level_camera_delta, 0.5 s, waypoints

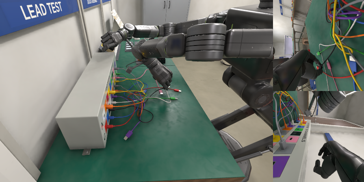R -185 237 715, -83 42 -37, 21 -38 -90, 6, tips 17 32 106, 18 62 108, 6 43 74, -10 40 66, -21 39 59. L 139 392 614, 42 82 39, -49 -16 86, 1, tips 15 -37 124, 17 -62 127, 7 -45 63, -10 -43 56, -22 -42 50. Base. Camera 431, -1 56 83, 100 2 0

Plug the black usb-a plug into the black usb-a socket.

R500500499499500499499t500499500i500500500m500500500r500500500l500500500 L506499484491518495499t503478491i502525490m500500500r500501501l501501501 B500500499
